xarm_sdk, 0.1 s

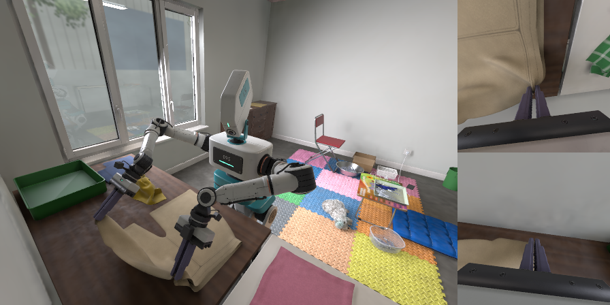R 706 -155 939, 80 4 -60, 5 -100 0, 3. L 616 209 873, 56 2 -83, -5 100 -1, 9. Base. Camera 821 575 1478, -70 -58 -41, -65 76 3
right.set_servo_cartesian([706.4, -155.2, 938.5, -179.8, -52.8, 2.7])
right.set_gripper_position(23)
left.set_servo_cartesian([616.3, 209.2, 873.4, -179.6, 34.3, -176.9])
left.set_gripper_position(60)
base.move(0.0, 0.0, 0.0)

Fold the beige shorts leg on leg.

right.set_servo_cartesian([680.4, -156.4, 959.1, -179.9, -53.0, 2.9])
right.set_gripper_position(0)
left.set_servo_cartesian([600.9, 208.1, 886.4, -180.0, 35.9, -176.9])
left.set_gripper_position(33)
base.move(0.1, 0.0, 0.0)
